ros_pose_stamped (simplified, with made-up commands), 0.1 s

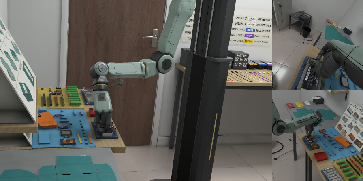R 537 119 39, -12 2 -99, 42 91 -3, 0, tips 22 45 129, 25 67 131, 8 53 78, -14 50 70. Camera 1319 1510 705, -53 -80 -29, -85 53 9
pose: {position: {x: 0.5374, y: 0.1187, z: 0.0390}, orientation: {x: -0.215, y: -0.975, z: 0.004, w: 0.061}}
gripper: {position: 0.0000}
thumb: {thumb_x: 0.0224, thumb_y: 0.0447, thumb_z: 0.1286}
index: {index_x: 0.0247, index_y: 0.0666, index_z: 0.1309}
middle: {middle_x: 0.0081, middle_y: 0.0525, middle_z: 0.0775}
ring: {ring_x: -0.0136, ring_y: 0.0498, ring_z: 0.0698}

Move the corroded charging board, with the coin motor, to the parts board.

pose: {position: {x: 0.5427, y: 0.1017, z: 0.0399}, orientation: {x: -0.270, y: -0.961, z: 0.000, w: 0.061}}
gripper: {position: 0.0002}
thumb: {thumb_x: 0.0235, thumb_y: 0.0501, thumb_z: 0.1261}
index: {index_x: 0.0258, index_y: 0.0607, index_z: 0.1278}
middle: {middle_x: 0.0081, middle_y: 0.0535, middle_z: 0.0759}
ring: {ring_x: -0.0136, ring_y: 0.0506, ring_z: 0.0678}
